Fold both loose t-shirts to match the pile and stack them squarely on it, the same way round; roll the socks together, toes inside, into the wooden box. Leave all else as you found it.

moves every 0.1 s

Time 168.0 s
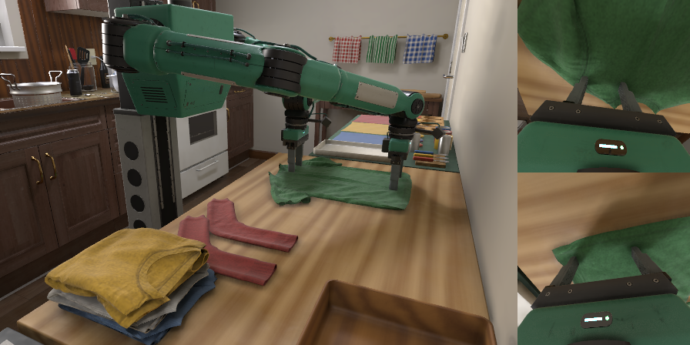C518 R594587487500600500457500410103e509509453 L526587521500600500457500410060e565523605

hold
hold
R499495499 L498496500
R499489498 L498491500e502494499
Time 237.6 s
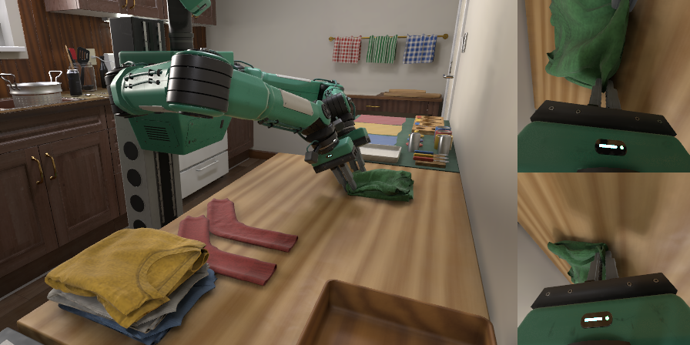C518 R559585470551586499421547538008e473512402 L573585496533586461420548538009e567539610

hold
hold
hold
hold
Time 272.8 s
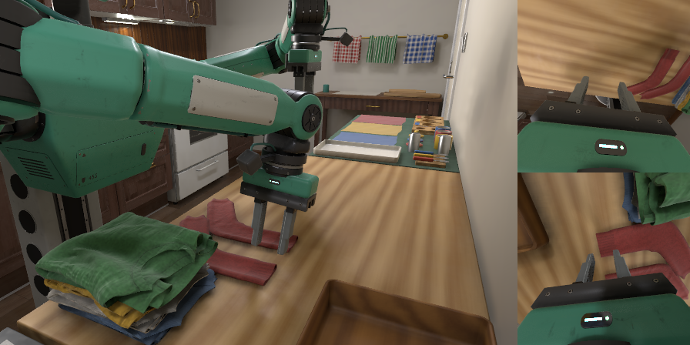C518 R502575379485598492410490543036e439499326 L525530468500600500457500410057e515501557

L498499499
hold
hold
hold
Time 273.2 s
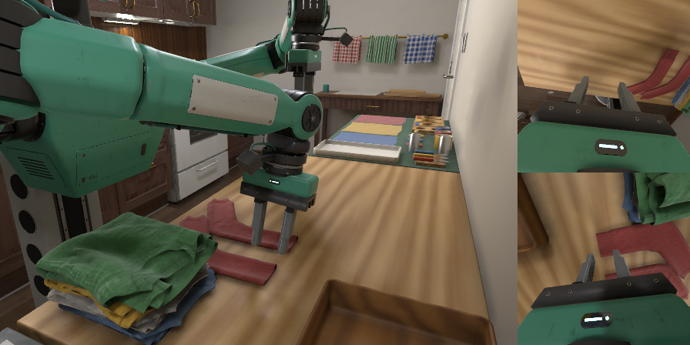C518 R502575379485599492410490543036e439499326 L525530468500600500457500410057e515501557

R498500500
R498502500
R498505499
R498507499501500499500
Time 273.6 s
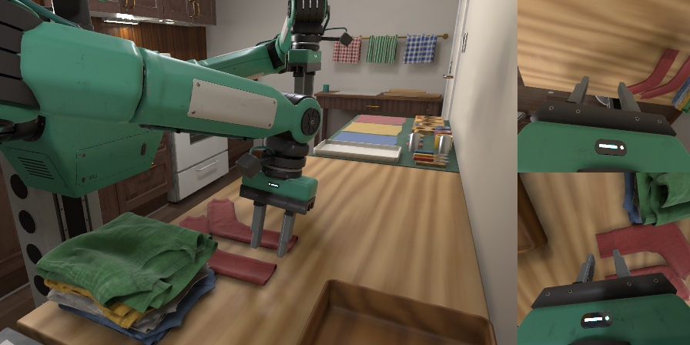C518 R501577379485599492410490543036e439500325 L525530468500600500457500410057e515501557

R497508500502500498500
R496510500501500498497
R497511499501501498500
R497511499
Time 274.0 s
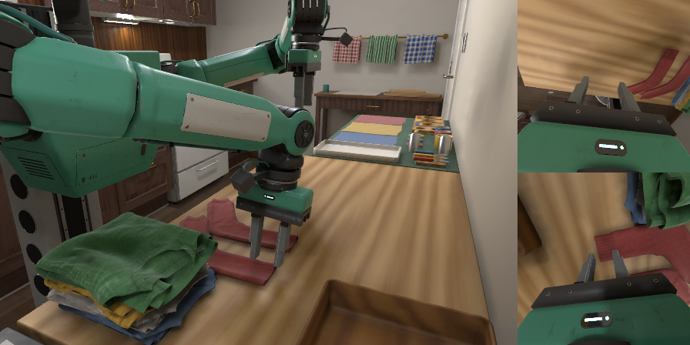C518 R500582379488599494410492543033e438503324 L525530468500600500457500410057e515501557

R497510499501500499500
R497510500502500498500
R497509500
R497507499501500499500
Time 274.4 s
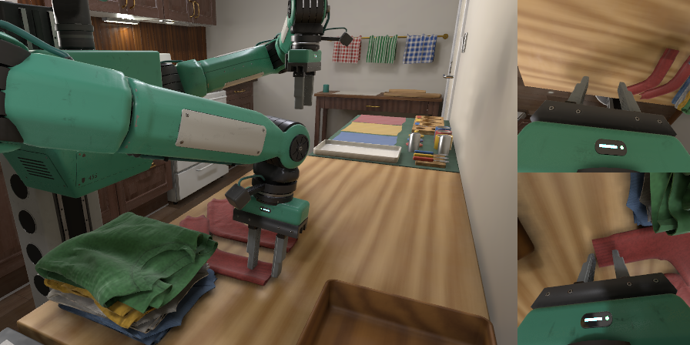C518 R499586379490599496410492543033e437505322 L525530467500600500457500410057e515501557

R498505499
R499503499500500499497
R499502500500500499490
R499502500500500500497
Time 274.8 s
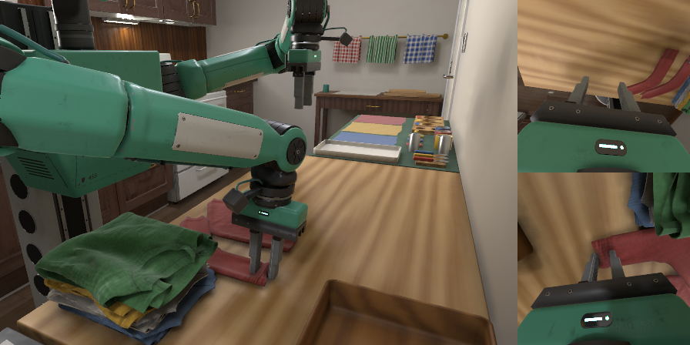C518 R499587378491600496410493543023e436506321 L525530468500600500457500410057e515501557

R498501501
R498502500500500500496
R497502501
R496501501500500500494
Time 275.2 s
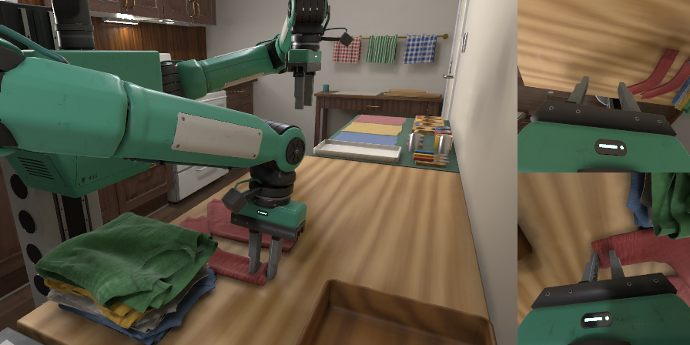C518 R499587379491600496410493543016e436506321 L525530467500600500457500410057e515501557

R495501502
R496501502500500500495
R496501501
R496502501500500501497
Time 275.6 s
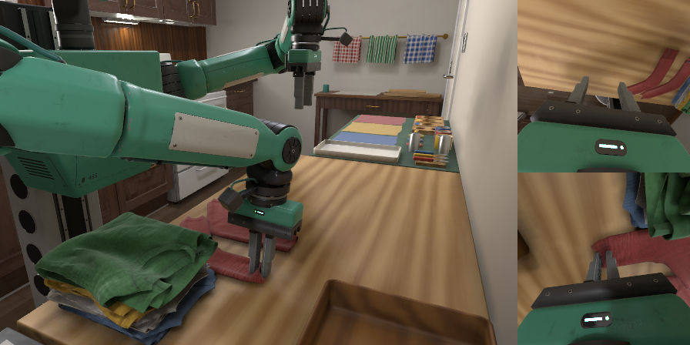C518 R498587379491600496410493543006e436506321 L525530468500600500457500410057e515501557

R496501501
R497502501500500500495
R496502501
R496502501
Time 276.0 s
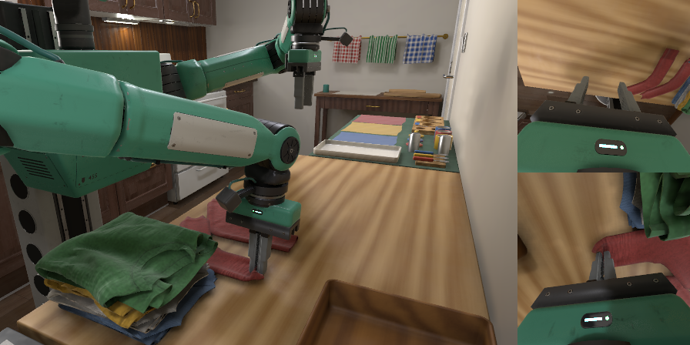C518 R497587380491600496410493543003e435506321 L525530468500600500457500410057e515501557

R497502501
hold
hold
hold
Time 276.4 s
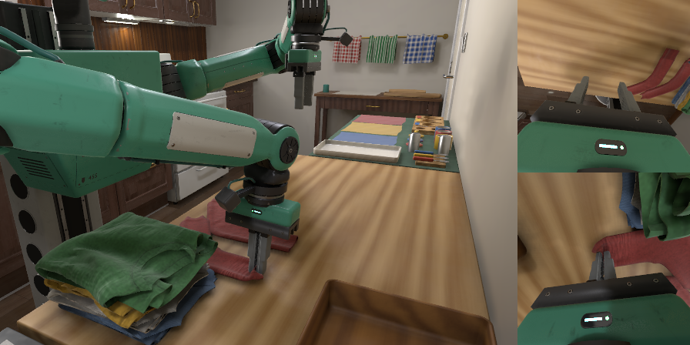C518 R497587380491600496410493543003e435506321 L525530468500600500457500410057e515501557

hold
R496496502
R494489503501500499500
R493483503500500497500
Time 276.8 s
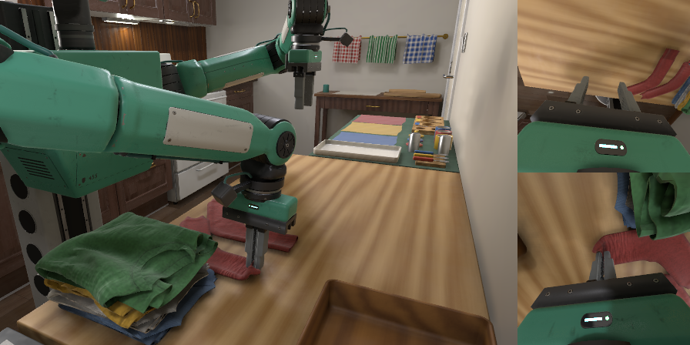C518 R495584381492600497410494543003e434505320 L525530467500600500457500410057e515501557

R492480503500500497500e493486498
R492479504500500498500
R491477505500500498500
R489475506500500497500
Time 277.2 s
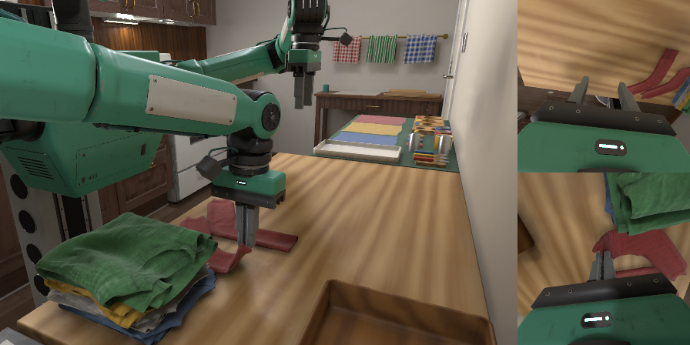C518 R492575383496600496410498543003e431499319 L525530468500600500457500410057e515501557

R488474506501500497500
R486472507
R484470509
R482467510
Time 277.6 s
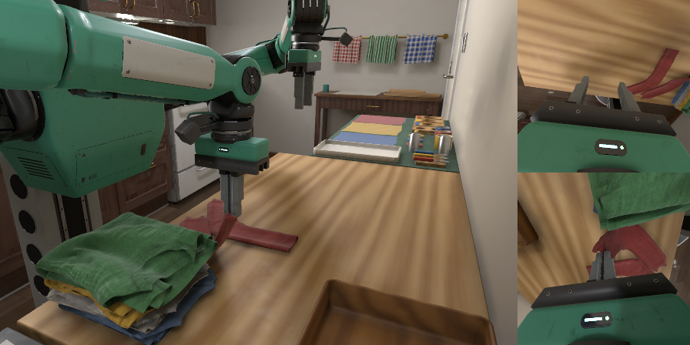C518 R485562386498600497410500543003e426493318 L525530467500600500457500410057e515501557

R479465511501500499500
R477465513e488481500
R477465514501500500500e490479503
R477466515501500500500
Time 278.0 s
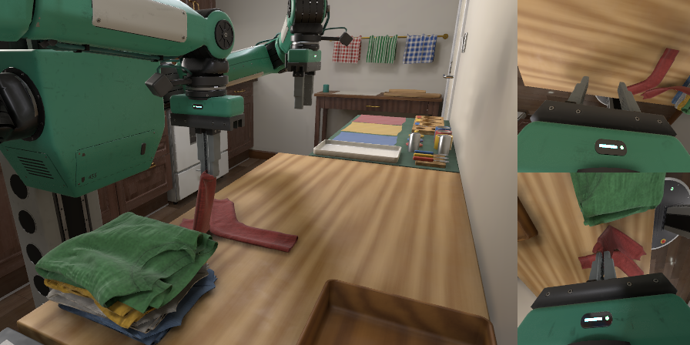C518 R476546392500600498410500543003e421484318 L525530467500600500457500410057e515500557

R477467515
R478469515501500500500
R479473515
R482476516501500500500
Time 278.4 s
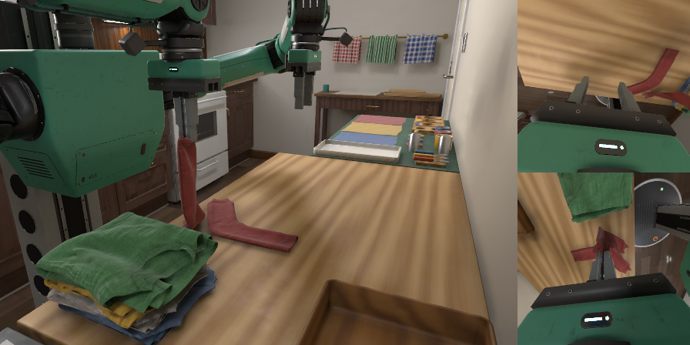C518 R468535398500600499410500543003e417477320 L525530467500600500457500410057e515501557

R485479518e499485509
R489482522e504483513
R492483526
R494485528
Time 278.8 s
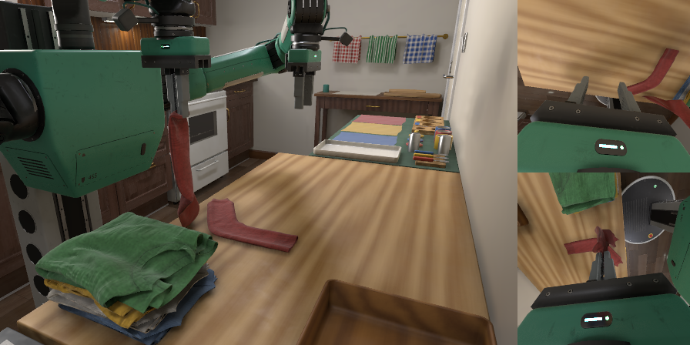C518 R463526409500600500410500543003e418470326 L525530467500600500457500410057e515501557

R496487529
R497488528
R498490527
R498493524
